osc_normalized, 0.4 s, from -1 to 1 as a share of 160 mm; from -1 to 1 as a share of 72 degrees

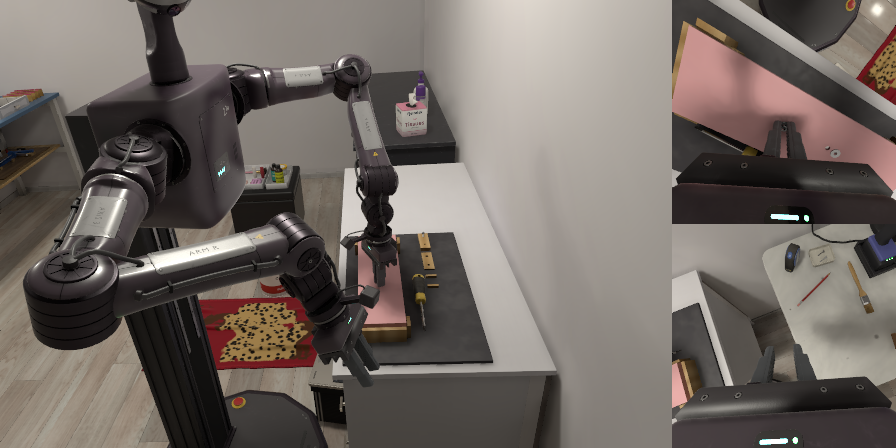R 455 -306 223, 45 -8 -89, -17 -99 0, 26. L 424 154 71, 0 0 -100, -53 85 0, 8. Base. Camera 551 -907 863, -18 85 -50, 98 17 -7

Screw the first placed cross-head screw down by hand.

[0.000, 0.000, 0.000, 0.002, 0.000, 0.000, 0.52, 0.000, 0.000, 0.002, 0.000, 0.001, -0.041, 0.88, 0.000, 0.000, 0.000]
